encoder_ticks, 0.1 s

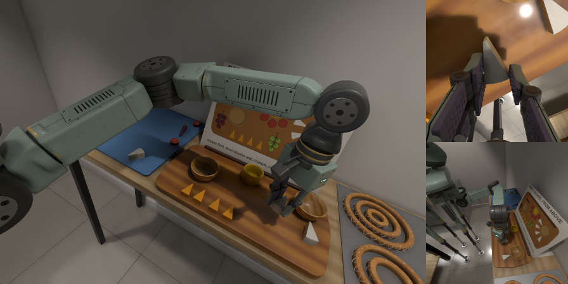R joints 29 110 82 84 70 100 118, 379 -523 94, -1 1 -100, -81 -58 0, 27. Torso joints 583. Base. Camera 83 -346 435, 81 1 -58, 13 -98 16
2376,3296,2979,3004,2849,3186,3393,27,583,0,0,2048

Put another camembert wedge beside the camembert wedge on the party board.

2435,3270,3009,2946,2887,3171,3471,21,583,0,0,2048
